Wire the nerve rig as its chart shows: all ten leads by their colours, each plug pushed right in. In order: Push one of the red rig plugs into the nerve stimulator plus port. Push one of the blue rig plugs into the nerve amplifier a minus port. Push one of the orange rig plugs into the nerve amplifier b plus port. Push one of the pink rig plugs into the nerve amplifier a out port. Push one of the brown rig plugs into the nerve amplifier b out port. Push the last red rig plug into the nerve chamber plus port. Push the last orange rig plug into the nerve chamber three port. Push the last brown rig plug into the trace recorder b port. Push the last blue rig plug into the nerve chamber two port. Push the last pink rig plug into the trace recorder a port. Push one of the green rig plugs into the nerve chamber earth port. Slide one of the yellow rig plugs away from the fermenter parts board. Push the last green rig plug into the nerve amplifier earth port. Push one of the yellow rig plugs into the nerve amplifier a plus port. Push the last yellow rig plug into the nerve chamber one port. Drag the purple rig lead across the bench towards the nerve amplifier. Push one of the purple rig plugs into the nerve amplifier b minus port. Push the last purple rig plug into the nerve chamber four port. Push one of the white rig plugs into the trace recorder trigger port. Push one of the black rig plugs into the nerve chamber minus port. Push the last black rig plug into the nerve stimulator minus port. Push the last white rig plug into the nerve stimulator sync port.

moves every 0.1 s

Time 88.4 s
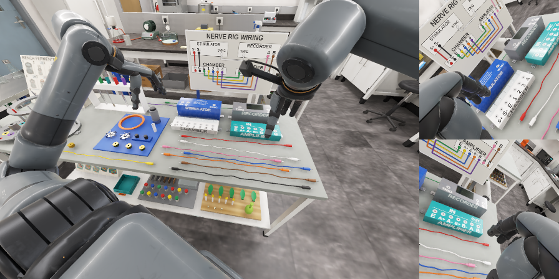C545 R544561330499600501553500585096t517487622i529606624m506607625r482607621e603526255 L447564364500600501447501415096t517513622i529394623m506393625r482393621e393578293 E532546

hold
R500498500 L500498500
R500492500e500492500 L500492500e500492500
R500485500e500484500 L500485500e500485499
R500478499e500479500 L500478499e500479500
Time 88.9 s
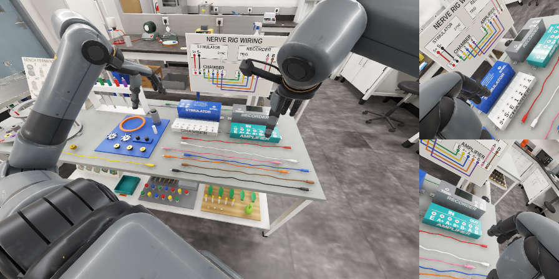C546 R544561330499600501553500585096t517487622i529606624m506607625r482607621e603527255 L447564365500600501447501415096t517513622i529394623m506393625r482393621e393579293 E532546

R500474499e499477500 L500474499e500476502
R500474500e499477500 L500474500e500476502
R500477500e500478500 L500477500e500478501
R500479500e500479500 L500479500e500479500
R500480500e500479500 L500480500e500480500
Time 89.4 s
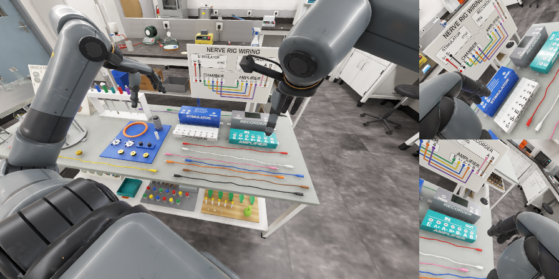C545 R544559329499600501553500585096t517487622i529606624m506607625r482607621e602526255 L447562364500600501447501415096t517513622i529394623m506393625r482393621e393578294 E532546

R500480500e500480500 L500479500e500480500
R500480500e500480500 L500479500e500480500
R500480500e500480500 L500480500e500480500
R500481500e500481500 L500482499e500481499
R500484499e501482500 L500484499e500483498
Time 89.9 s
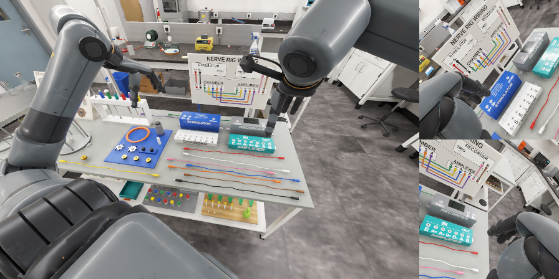C545 R544560330499600501553500585096t517487622i529606624m506607625r482607621e602526255 L447562364500600501447501415096t517513622i529394623m506393625r482393621e393578294 E532546

R500490499e501486500 L501489500e500487497
R501496500
L500500500
hold
hold
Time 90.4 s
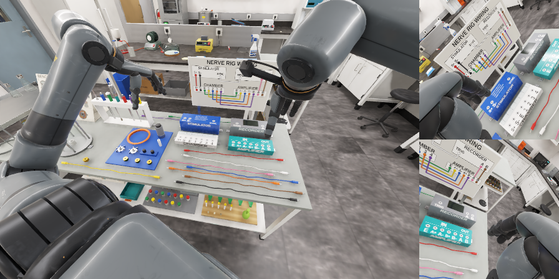C546 R544561330499600500553500585096t517487622i529606623m506607625r482607621e603526255 L447564364500600501447501415096t517513622i529394623m506393625r482393621e393578293 E532546

hold
B500500503
B498500513
B494500530
R497499500 L498500499 B491500548
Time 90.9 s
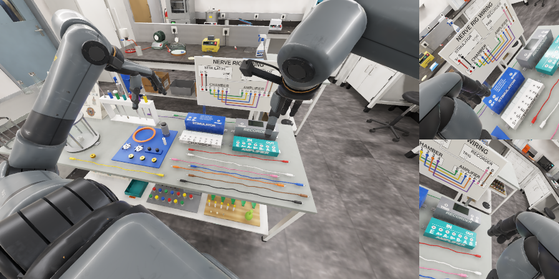C546 R544561330499600500553500585096t517487622i529606623m506607625r482607621e603526253 L447564364500600501447500415096t517513622i529394623m506393625r482393621e393577295 E532546

L495500498 B489499561
B488499568
B488499568
L501499499 B489499563
B490499555
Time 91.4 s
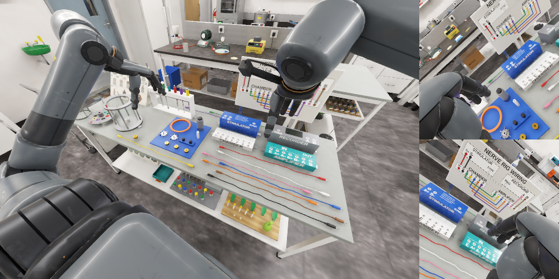C545 R544561330500600500553500585096t517487622i529606623m506607625r482607621e603526256 L447564364500600501447501415096t517513622i529394623m506393625r482393621e393578293 E532546

B492500542
B495500525
L502500501 B500500509
R504501500 L504500501 B510500502
B525500502
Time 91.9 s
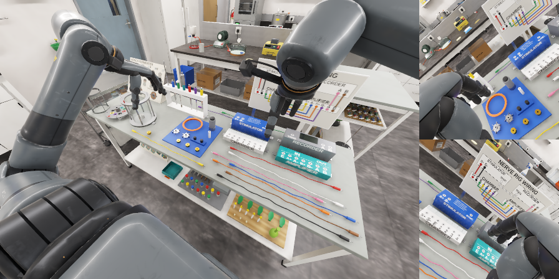C545 R544561330500600501553499585096t517487622i529606624m506607625r482607621e603526256 L448563365501600501447501415096t517513622i529394623m506393625r482393621e393578293 E532546

B539500505
B550500507
B556500509
B557500509
R499499499 B553501509
